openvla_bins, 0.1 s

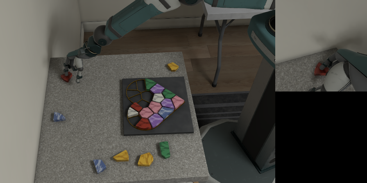R -262 -61 1384, -22 90 37, -72 -41 56, 37, tips 15 12 125, 16 83 125, 6 43 74. Base. Camera 1063, 0 -64 -77

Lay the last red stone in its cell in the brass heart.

138 134 123 127 127 126 93 128 128 128 128 128 128 128 128 128 128 128 128
